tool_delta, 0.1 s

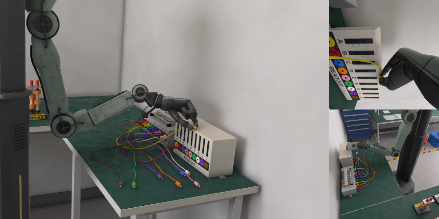R 157 489 1620, 62 56 -55, 77 -27 58, 0, tips 18 43 148, 21 71 150, 8 53 80, -13 51 70. Base. Camera 663, 2 26 97, 100 -8 0

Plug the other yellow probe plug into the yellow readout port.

R505500503500500500500t502503499i501496499m500500501r500500502 B500500500
